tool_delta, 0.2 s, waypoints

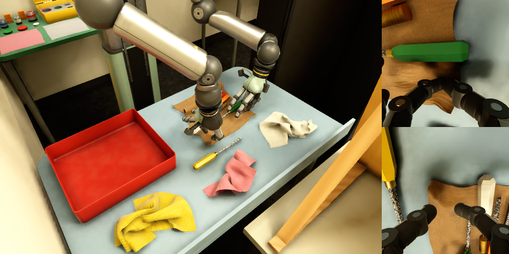R 55 667 638, 6 96 26, -70 -14 70, 20, tips 0 -20 145, 23 103 129, 0 18 146, -23 102 129. L 217 696 806, -21 97 -15, 80 26 54, 0, tips 0 6 143, 23 -78 145, 0 -5 147, -23 -78 145. Base. Camera 714, -1 70 71, 100 2 0

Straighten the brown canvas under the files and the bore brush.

R489506492500500500500t500499500i500500500m500501500r500500500 L501501502500500500501t500489494i500500500m500523487r500500500 B500500500
